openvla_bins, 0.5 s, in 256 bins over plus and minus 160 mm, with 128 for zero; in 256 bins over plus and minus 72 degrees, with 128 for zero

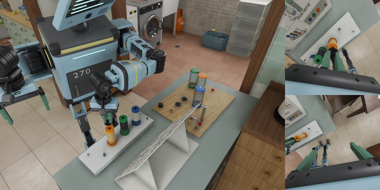R -400 65 676, 2 78 63, -83 37 -43, 110. L -157 114 870, 2 77 64, -99 -5 10, 14. Base. Camera 1650, -2 -78 -63

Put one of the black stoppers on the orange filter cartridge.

128 128 128 128 128 128 255 127 134 133 128 128 128 16 128 128 128
